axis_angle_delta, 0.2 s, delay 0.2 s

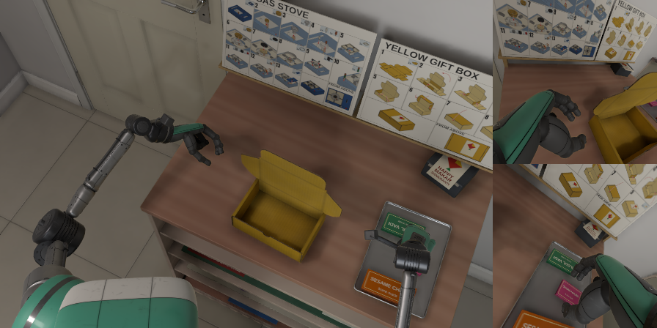R 605 -373 108, -2 2 -100, 100 -9 -2, 50, tips 15 16 124, 23 81 125, 6 80 125, -10 40 66, -21 39 59. L 621 180 150, -20 -75 -63, -98 15 13, 32, tips 15 -23 124, 24 -71 125, 6 -70 126, -10 -40 66, -21 -39 59. Base. Camera -11 -256 1437, 44 23 -87, 44 -90 -2

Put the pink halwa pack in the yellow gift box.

right position: 2.8 -3.8 -4.2; rotation: -0.44 -0.12 -0.89 4.2; gripper: 5.2; thumb: 0.0 -0.3 0.0; index: 0.0 0.0 0.0; middle: 0.0 0.0 0.1; ring: 0.0 0.0 0.1; little: 0.0 0.0 0.1
left position: 0.0 0.0 0.0; gripper: 3.2; thumb: 0.0 0.0 0.0; index: 0.0 0.0 0.0; middle: 0.0 0.0 0.0; ring: 0.0 0.0 -0.1; little: 0.0 0.1 -0.1
base: 0.0 0.0 0.0
